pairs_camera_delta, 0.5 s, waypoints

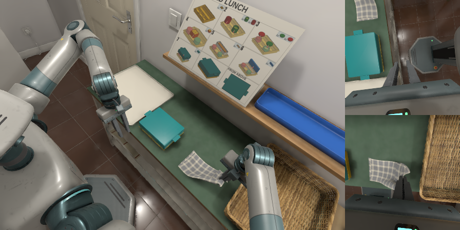R 217 269 725, -15 55 82, 65 68 -33, 2. L -222 77 781, 7 72 69, -68 54 -50, 28. Base. Camera 825, 11 -59 -80

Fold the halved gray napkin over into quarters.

R: position x=-35 y=-25 z=+18 rotation rx=-0.6 ry=-0.1 rz=-0.1 grip=+1 | L: position x=+0 y=+0 z=+0 rotation rx=+0.0 ry=+0.3 rz=-0.1 | base forward=+0 left=+0 turn_left=+0.0
